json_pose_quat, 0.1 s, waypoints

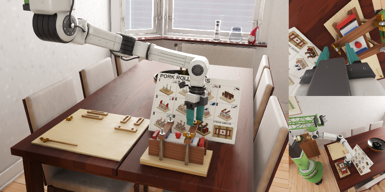R 761 -307 165, 0 0 -100, -99 14 0, 56. Base. Camera -344 -820 694, 77 54 -33, 58 -82 2
{"arm": {"position": [0.761, -0.307, 0.165], "rotation": [0.001, 0.656, -0.755, 0.001], "gripper": 0.056}, "base": [0.000, 0.000, 0.000]}

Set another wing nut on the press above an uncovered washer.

{"arm": {"position": [0.760, -0.304, 0.186], "rotation": [0.001, 0.655, -0.755, 0.000]}}
